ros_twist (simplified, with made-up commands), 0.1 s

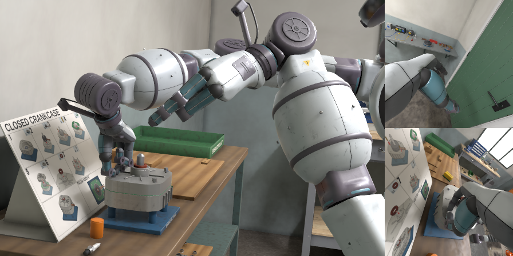R 776 133 982, -1 0 -100, -24 -97 1, 0, tips 24 45 133, 29 69 136, 9 55 79. L 531 589 1232, 79 5 -61, 9 -100 4, 68, tips 21 2 153, 21 -118 155, 9 -54 93. Base. Camera 272 1553 1380, 21 -96 -17, -97 -23 7

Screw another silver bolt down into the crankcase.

right_twist: {linear: {x: 0.000, y: 0.000, z: 0.000}, angular: {x: 0.00, y: 0.00, z: 0.00}}
right_gripper: {position: 0.000}
right_thumb: {thumb_x: 0.000, thumb_y: 0.000, thumb_z: 0.000}
right_index: {index_x: 0.000, index_y: 0.000, index_z: 0.000}
right_middle: {middle_x: 0.000, middle_y: 0.000, middle_z: 0.000}
left_twist: {linear: {x: 0.000, y: 0.000, z: 0.000}, angular: {x: 0.00, y: 0.00, z: 0.00}}
left_gripper: {position: 0.068}
left_thumb: {thumb_x: 0.000, thumb_y: 0.000, thumb_z: 0.000}
left_index: {index_x: 0.000, index_y: 0.000, index_z: 0.000}
left_middle: {middle_x: 0.000, middle_y: 0.000, middle_z: 0.000}
cmd_vel: {linear: {x: 0.000, y: 0.000}, angular: {z: 0.00}}
